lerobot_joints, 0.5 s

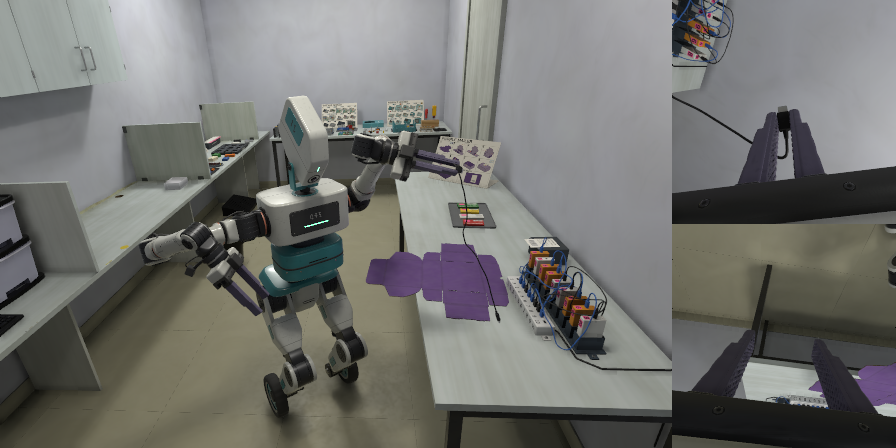R joints 105 86 -79 109 -63 83 152, 430 -329 211, 32 47 -82, -82 57 0, 70. L joints 142 3 -115 58 -114 105 -154, 596 225 538, 58 77 -26, -33 51 79, 15. Torso joints 241. Base. Camera 1373 -575 860, -81 43 -40, 49 87 -6
{"right_j1.pos": 104.7, "right_j2.pos": 86.0, "right_j3.pos": -79.1, "right_j4.pos": 109.0, "right_j5.pos": -63.1, "right_j6.pos": 82.8, "right_j7.pos": 152.4, "right_grip.pos": 55, "left_j1.pos": 141.8, "left_j2.pos": 2.9, "left_j3.pos": -115.0, "left_j4.pos": 58.4, "left_j5.pos": -114.0, "left_j6.pos": 105.4, "left_j7.pos": -154.3, "left_grip.pos": 12, "t1.pos": 241.1, "forward.pos": 0.0, "left.pos": 0.0, "turn_left.pos": 0.0}

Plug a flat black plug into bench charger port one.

{"right_j1.pos": 104.7, "right_j2.pos": 86.4, "right_j3.pos": -79.0, "right_j4.pos": 109.1, "right_j5.pos": -63.0, "right_j6.pos": 82.9, "right_j7.pos": 152.2, "right_grip.pos": 55, "left_j1.pos": 141.5, "left_j2.pos": 2.4, "left_j3.pos": -115.1, "left_j4.pos": 57.7, "left_j5.pos": -114.1, "left_j6.pos": 105.3, "left_j7.pos": -154.4, "left_grip.pos": 0, "t1.pos": 241.2, "forward.pos": 15.3, "left.pos": 0.6, "turn_left.pos": 2.4}
